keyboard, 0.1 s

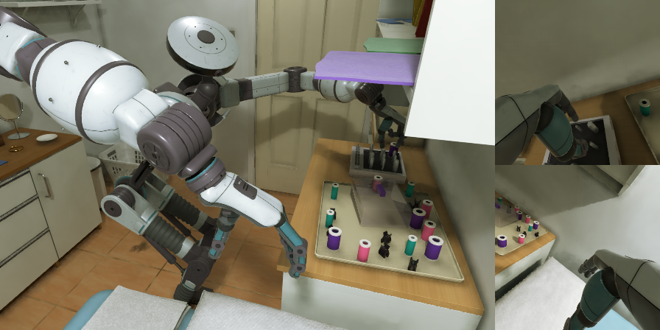R 12 411 455, 0 100 0, 98 0 -20, 119, tips 21 -14 152, 30 130 154, 6 130 155. L 588 552 1273, 2 100 0, -100 2 -9, 26, tips 21 -26 153, 22 -90 155, 9 -54 93. Base. Camera 701, 0 45 89, 100 0 0

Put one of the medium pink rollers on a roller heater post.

L> a13 f1 s20 x1
